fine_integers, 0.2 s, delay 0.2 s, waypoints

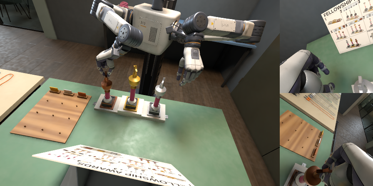R 597 6 1019, 0 0 -100, 21 -98 0, 0, tips 15 37 123, 17 56 124, 7 44 64, -9 41 57, -21 41 52. L 507 330 1074, 3 -8 -100, -80 -60 3, 11, tips 15 -29 125, 16 -65 125, 7 -43 74, -10 -40 66, -21 -39 60. Base. Camera 1009 351 1417, -67 -26 -69, -46 88 12
59729,617,101855,-31214,-3237,69,0,1488,3666,12308,1738,5623,12449,684,4421,6416,-946,4117,5697,-2131,4125,5157,50677,33000,107364,27550,-13825,883,1072,1507,-2864,12455,1562,-6525,12533,666,-4349,7363,-979,-3987,6587,-2123,-3893,5976,0,0,0

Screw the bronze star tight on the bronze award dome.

59752,648,103607,-30268,-8181,-3,323,1523,3340,12212,1638,6023,12449,675,4339,6558,-949,4116,5776,-2120,4119,5204,50661,33002,107407,27564,-13783,897,1047,1502,-2874,12483,1554,-6523,12533,661,-4362,7291,-984,-3982,6574,-2099,-3886,5982,17,-69,1
